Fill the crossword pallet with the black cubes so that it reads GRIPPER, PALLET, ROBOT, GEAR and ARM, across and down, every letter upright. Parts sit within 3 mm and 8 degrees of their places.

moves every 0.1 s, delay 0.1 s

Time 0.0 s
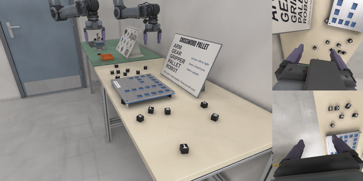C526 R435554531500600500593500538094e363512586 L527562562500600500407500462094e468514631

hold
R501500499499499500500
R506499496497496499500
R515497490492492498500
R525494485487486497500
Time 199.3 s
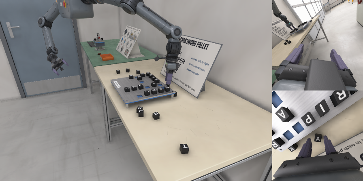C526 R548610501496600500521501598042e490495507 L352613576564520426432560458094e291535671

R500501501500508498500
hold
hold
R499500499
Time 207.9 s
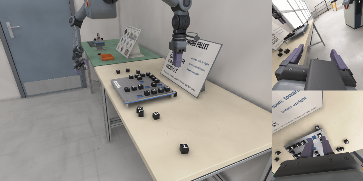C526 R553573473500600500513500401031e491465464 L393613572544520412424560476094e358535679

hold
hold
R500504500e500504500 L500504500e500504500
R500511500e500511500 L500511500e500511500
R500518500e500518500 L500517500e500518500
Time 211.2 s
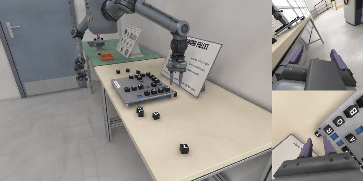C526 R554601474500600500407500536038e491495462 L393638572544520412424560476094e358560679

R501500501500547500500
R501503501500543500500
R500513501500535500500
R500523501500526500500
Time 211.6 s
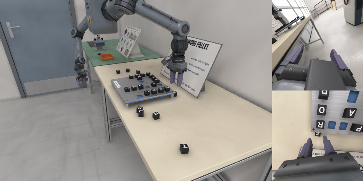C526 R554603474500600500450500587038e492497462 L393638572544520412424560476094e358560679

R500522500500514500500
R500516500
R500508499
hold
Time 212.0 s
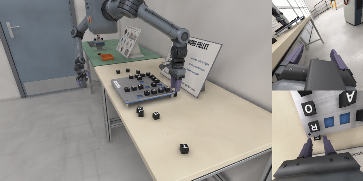C526 R554611474500600500467500594038e494500463 L393638572544520412424560476094e358560679

hold
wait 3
R500500501
hold
hold
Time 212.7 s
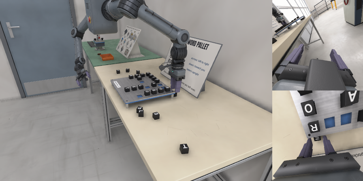C526 R554611474500600500467500594038e494500463 L393638572544520412424560476094e358560679

hold
R500508500
R500515500500501500500
R500515500
R500511500500500500477
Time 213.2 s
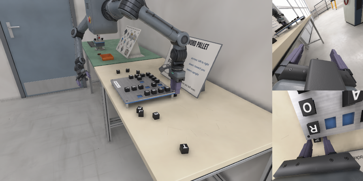C526 R554615474500600500467500595038e496502463 L393638572544520412424560476094e358560679

R501506500
hold
hold
hold
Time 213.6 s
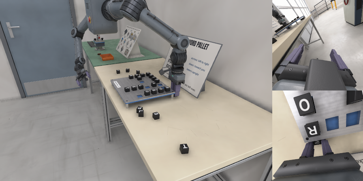C526 R554618474500600500467500594024e497503464 L393638572544520412424560476094e358560679

hold
hold
R501499499
R503496498
R503485499
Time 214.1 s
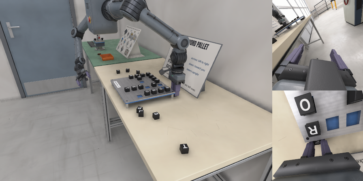C526 R555617474500600500467500594024e497503464 L393638572544520412424560476094e358560679

R501472500
R500463500
R498461500500499500500
R490474505500491500500e485488497
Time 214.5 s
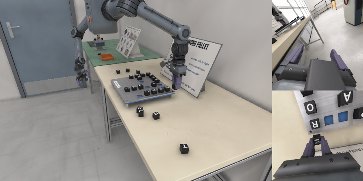C526 R555600474501600500465501594024e491496462 L393638572544520412424560476094e358560679

R481489512501482500500e484490497
R469498519501472501500
R461500522500463501500
R457500525500459500500
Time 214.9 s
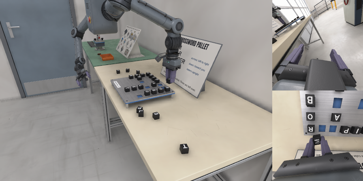C526 R542599481500600500431500573024e483490462 L393638572544520412424560476094e358560679

R455500527500458500500
R454500527501457500500
R454501527501456500500e481485502
R456508525500458500500
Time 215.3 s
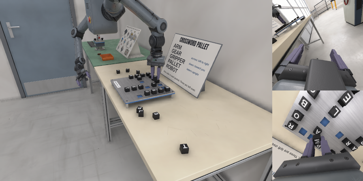C526 R520599495501600500400501506024e475482462 L393638572544520412424560476094e358560679

R460514524500462500500
R467515520500469501500
R476513514500477501500
R487507507501487500500
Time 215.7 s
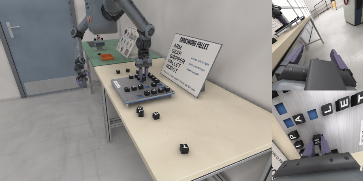C526 R507605503500600500406500466024e476481463 L393638572544520412424560476094e358560679

hold
R500500499500500500500
hold
hold
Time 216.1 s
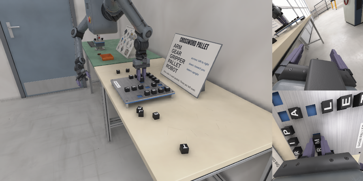C526 R506606503500600500407500463024e475481463 L393638572544520412424560476094e358560679

R501502500
R501504499
R501506499
R500507500500500500514
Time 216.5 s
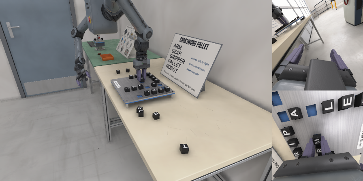C526 R507607503500600500407500463024e477482462 L393638572544520412424560476094e358560679

R500505500500500500507
hold
hold
hold
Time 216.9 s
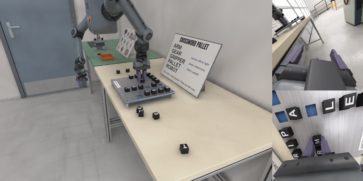C526 R507609503500600500407500463032e477483462 L393638572544520412424560476094e358560679

hold
hold
hold
R503486488500502500500
R507474473500504500507e471477505
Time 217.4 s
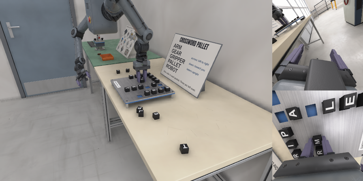C526 R507606501500600500407500464031e475480463 L393638572544520412424560476094e358560679

R510481459500506500500e473481505
R512494449500508500500e483489504
R511499443500509500500e490493503
R509499440500509500500e493496502
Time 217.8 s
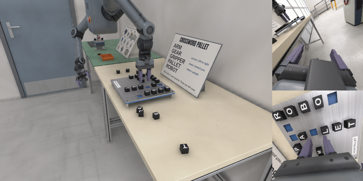C526 R512601479500600500403500475038e466474465 L393638572544520412424560476094e358560679

R504500438500509500500e495498501
R499500438500509500500e496500500
R494500439499509500500
R491502440499509500500
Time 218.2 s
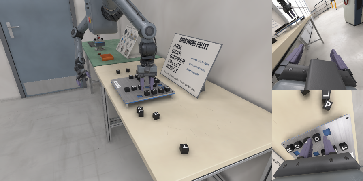C526 R512601452500600500401500489038e465474465 L393638572543520412424560476094e358560679

R487513442499509500500
R486523447500509500500
R488523458500507500500
R491516470499504499500
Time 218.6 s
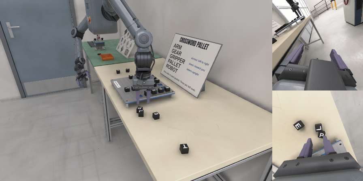C526 R506609428499600501400499502038e469481462 L393638572544520412424560476094e358560679

R495508484499502499500
hold
hold
hold
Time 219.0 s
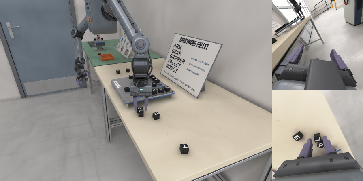C526 R504611424500600500400500503038e470483462 L393638572544520412424560476094e358560679

R500508500
R500515500
R500515501
R500511501
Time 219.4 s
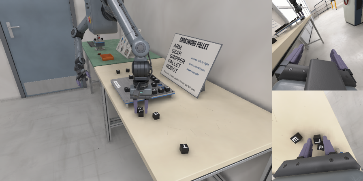C526 R504616425500600500400500503038e472487461 L393638572544520412424560476094e358560679

R500506499
hold
R500500500
R500500501500500500477
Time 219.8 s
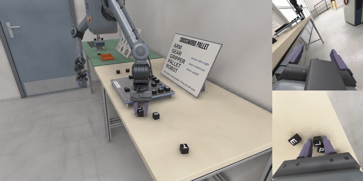C526 R504617424500600500400500503038e472488461 L393638572544520412424560476094e358560679

hold
hold
hold
hold
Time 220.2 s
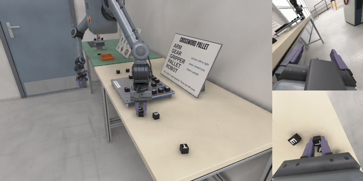C526 R504617424500600500400500503024e472488461 L393638572544520412424560476094e358560679

hold
R500497500
R500486500
R500473501e487483504
R501463510500498501500e482475507
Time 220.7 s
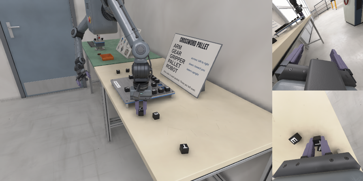C526 R504611425500600500400500503024e469483462 L393638572544520412424560476094e358560679

R504461523500495501500
R507473536500493500500
R508488546501491500500
R509496552501489500500
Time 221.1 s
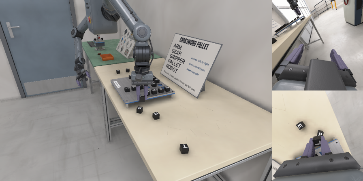C526 R507599436500600499400500495024e463473465 L393638572544520412424560476094e358560679

R509499554501489500500 L500500500
R509500554501489500500
R509501554500489500500
R509501552500489500500e507504498
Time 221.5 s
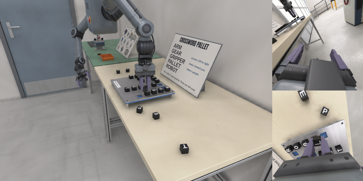C526 R511599460500600500402500478024e464470467 L393638572544520412424560476094e358560679

R509501548501490500500e509507497
R507507539501492500500e514511496
R504514528500494500500e516513495
R502515515e514513496
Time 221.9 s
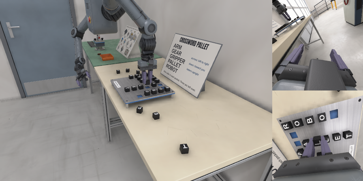C526 R514601480500600500407500464024e470475465 L393638572544520412424560476094e358560679

R501513504e509510497
R500508499
hold
R500500500
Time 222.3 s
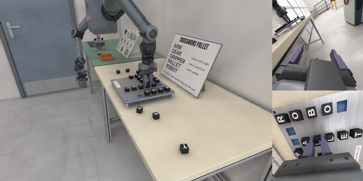C526 R515606482500600500407500463024e472477464 L393638572544520412424560476094e358560679

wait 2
R500501500
R501502500
R500505500
R500507500500500500515
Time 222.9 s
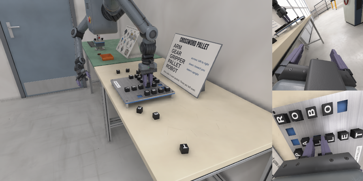C526 R515607482500600500407500463024e473478463 L393638572544520412424560476094e358560679

R500505500500500500507
hold
hold
hold
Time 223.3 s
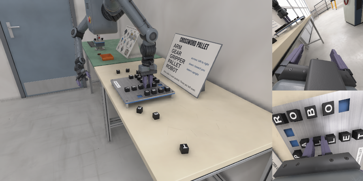C526 R515608482500600500407500463031e474479463 L393638572544520412424560476094e358560679

hold
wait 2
R500486500
R500475498500501500507
R497482487500506501500
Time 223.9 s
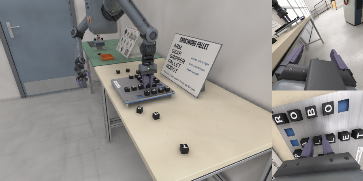C526 R515603482500600500407500464031e471475464 L393638572544520412424560476094e358560679

R494494474500511501500
R490499460500517500500
R488500450500523500500e484497501
R487500444500526500500e485501500
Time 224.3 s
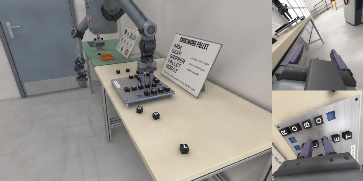C526 R511601465499600500401499489038e465472466 L393638572544520412424560476094e358560679

R487503442500526500500e490504498
R486513443500526500500
R487523447500524500500
R490522457499519500500
